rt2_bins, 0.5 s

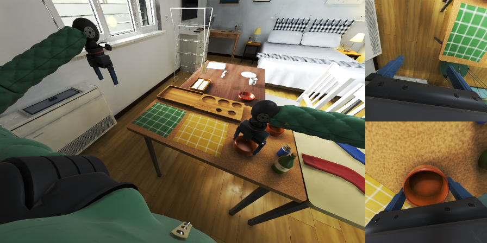R 589 -55 29, -1 0 -100, -42 -91 1, 98. L 487 693 240, 0 0 -100, 0 -100 0, 110. Base. Camera 131 44 527, 63 35 -69, 48 -88 0

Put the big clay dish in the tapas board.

0 171 170 152 128 128 128 50 128 128 128 128 128 128 0 128 128 128
